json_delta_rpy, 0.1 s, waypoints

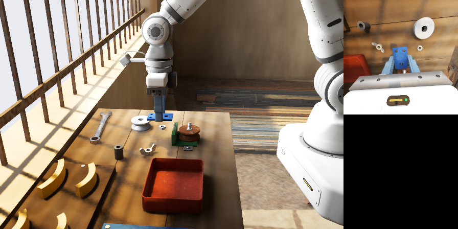R 508 -82 81, 0 0 -100, -19 -98 0, 37. Camera 551 766 456, -8 -91 -41, -100 9 -1

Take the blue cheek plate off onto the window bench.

{"arm": {"position": {"x": 12.8, "y": -0.6, "z": -13.7}, "rotation": {"roll": 0.0, "pitch": -0.4, "yaw": 0.1}, "grip": 0.27}}
